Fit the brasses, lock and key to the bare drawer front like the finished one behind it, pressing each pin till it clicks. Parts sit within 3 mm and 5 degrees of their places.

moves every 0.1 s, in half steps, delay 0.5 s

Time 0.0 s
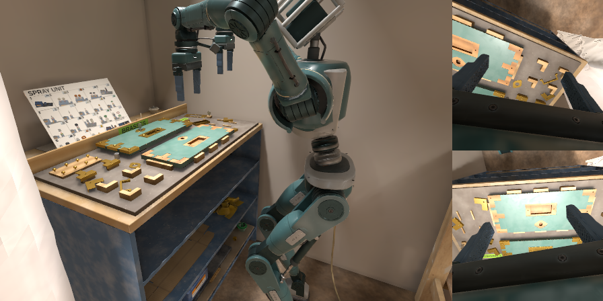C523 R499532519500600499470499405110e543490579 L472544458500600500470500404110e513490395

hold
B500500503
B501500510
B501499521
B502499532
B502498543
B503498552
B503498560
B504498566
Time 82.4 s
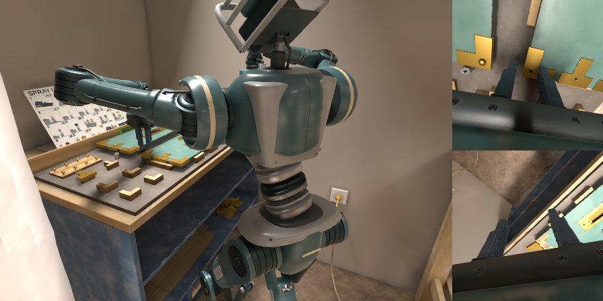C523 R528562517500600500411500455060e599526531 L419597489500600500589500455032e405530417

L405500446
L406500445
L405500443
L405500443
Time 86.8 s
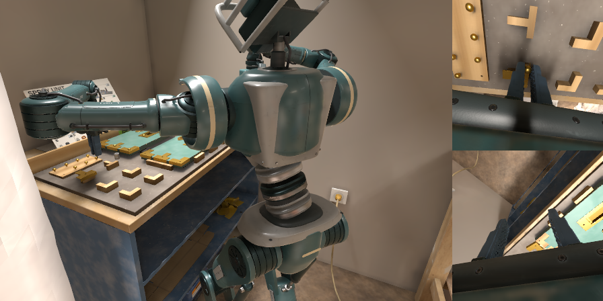C523 R528562517500600500411500455060e599526531 L392593459499600500584501445011e406540385

L620500515500512497500
L620500515500512497500
L620502515500512497500
L614506515500510497500e507456594
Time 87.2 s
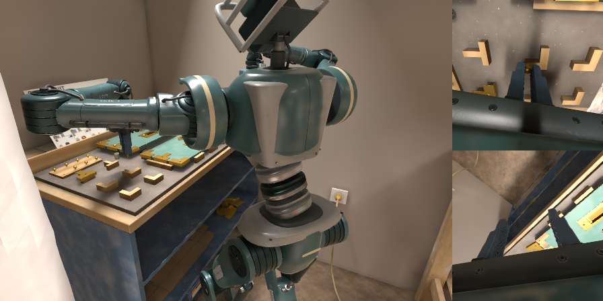C523 R528562517500600500411500455060e599526531 L421593463498600500577501436011e405537389

L587520510500506497500e510470583
L555530507499504499500
L527526503
L507510502501502499500
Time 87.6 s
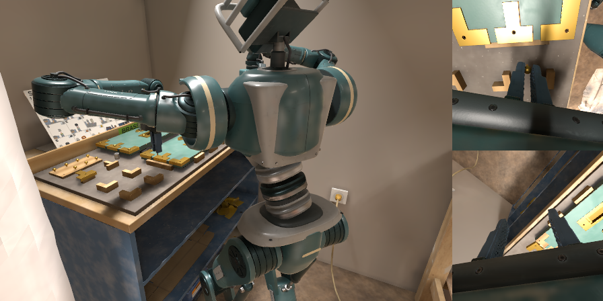C523 R528562517500600500411500455060e599526531 L446593466499600501571501429011e404530404

hold
L500500500
hold
L499506499
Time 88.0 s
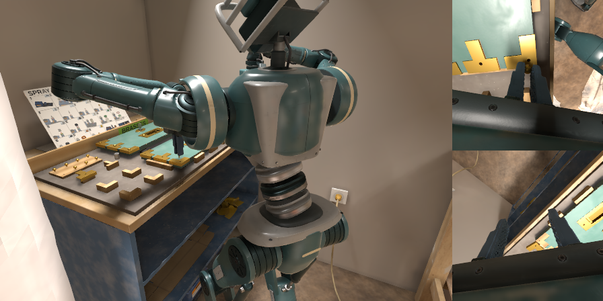C523 R528562517500600500411500455060e599526531 L459598467499600500568500427011e405526417

L499510496
L499512496
L499508499
L500506500
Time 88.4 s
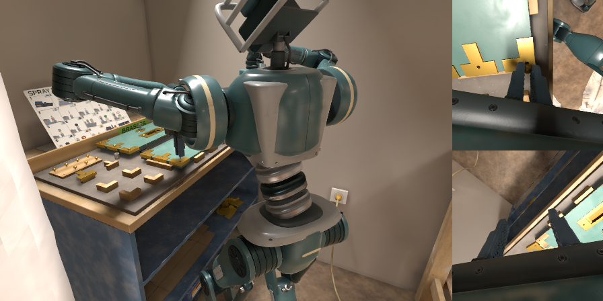C523 R528562517500600500411500455060e599526531 L459598467500600501568501427011e405527417

L500506500
L500508500
L500508500
L500506500
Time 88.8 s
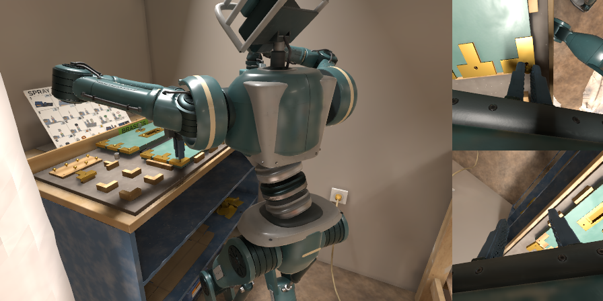C523 R528562517500600500411500455060e599526531 L459600466500600501568501427011e405528417

hold
hold
L499508499
L499510499
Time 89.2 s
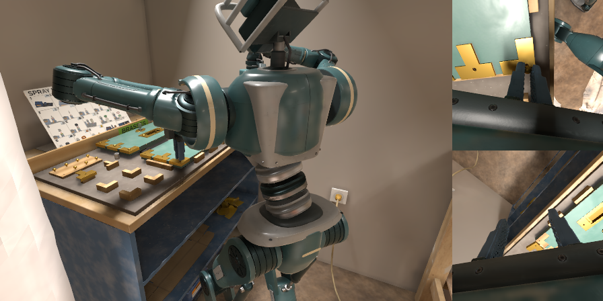C523 R528562517500600500411500455060e599526531 L459601466500600501568501427011e405528417

L499510499
L499508499499500501510
L499508499499500501506
hold
hold
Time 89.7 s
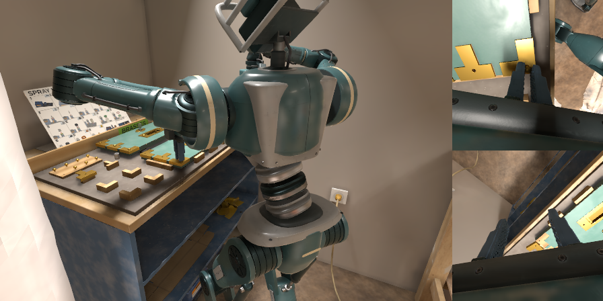C523 R528562517500600500411500455060e599526531 L459602467500600501568501427011e405529417

L500498500
L500486500
L501476501
L501478501
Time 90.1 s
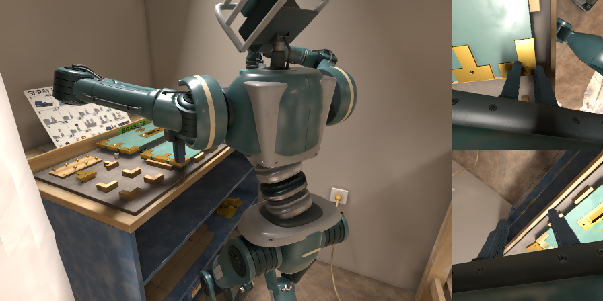C523 R528562517500600500411500455060e599526531 L459604466499600500568501427017e405529418

L500488500
L500496500
L500498500
L500500500500500500483
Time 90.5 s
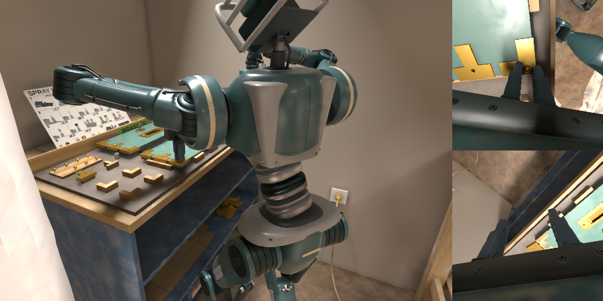C523 R528562517500600500411500455060e599526531 L459602466499600500568501427017e405529417

L500500500
hold
hold
hold
L500508500
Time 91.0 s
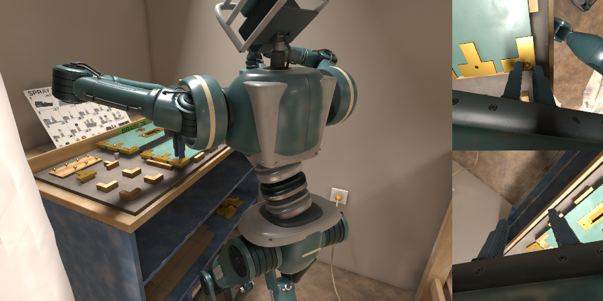C523 R528562517500600500411500455060e599526531 L459599466499600500568501427017e405528417

L500514500
L499518499
L499518499
L499522496
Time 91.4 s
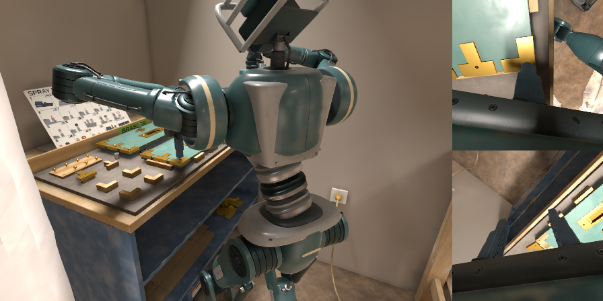C523 R528562517500600500411500455060e599526531 L459599466499600500568501427000e405528417

L496524496
L497520494
hold
hold
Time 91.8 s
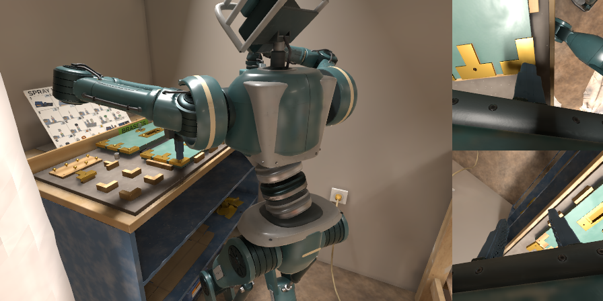C523 R528562517500600500411500455060e599526531 L459601467499600501568501427000e405529417

L499508496
L496496498
L481476503e499486482
L458460511
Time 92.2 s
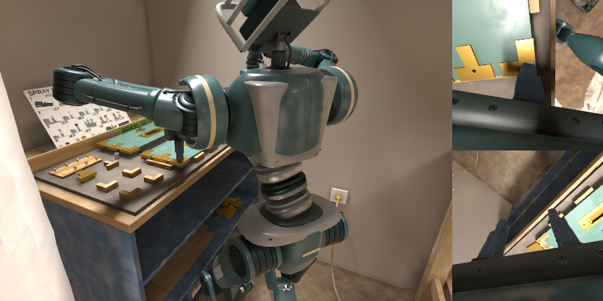C523 R528562517500600500411500455060e599526531 L459603467499600502568502427000e405529417

L427466521500504500500
L397484526500506500524
L383496529500506500500
L383500529499506501500
L381502530499506501500e499506487
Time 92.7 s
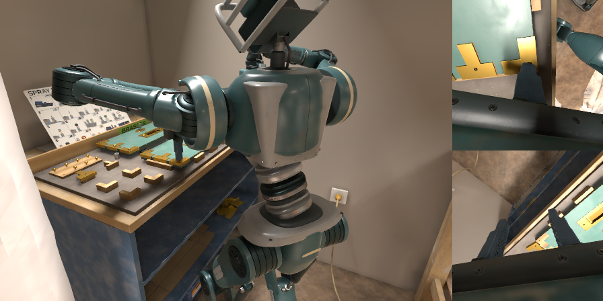C523 R528562517500600500411500455060e599526531 L457601467499600501568501427000e405529416

L381502530499506501500e499502496
L381500530501506501500e500500508
L381500530501508501500
L381502530499508501500
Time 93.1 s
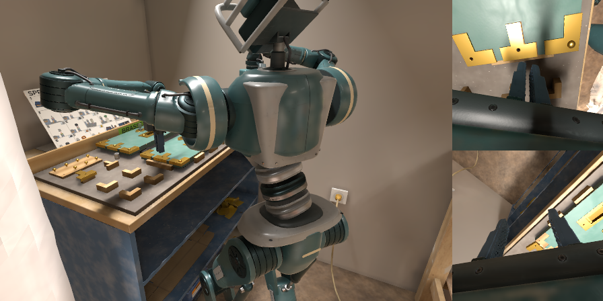C523 R528562517500600500411500455060e599526531 L438596472500600501566501425012e404531405

L382502531499506501500
L382500531500506503500
L382500531500506503500
L387500530500506503500
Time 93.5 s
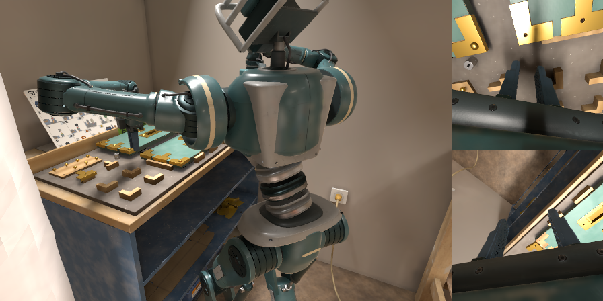C523 R528562517500600500411500455060e599526531 L413596478500600500562500422024e404532404

L394500529500506503500
L418508523
L450520516501502501500
L477518510
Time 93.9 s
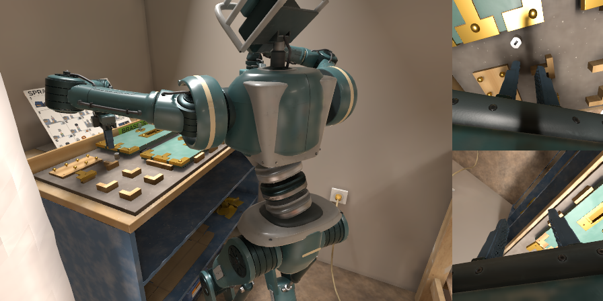C523 R528562517500600500411500455060e599526531 L388596484501600500558499419024e404533412

hold
L500500503
hold
L500502500
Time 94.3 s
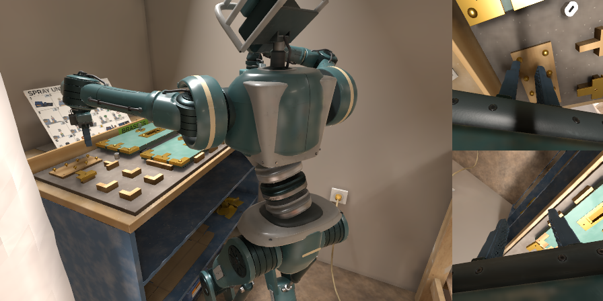C523 R528562517500600500411500455060e599526531 L366597490500600500555499417024e406535427

L503516500
L504534499
L504540499500502500500
L501534499
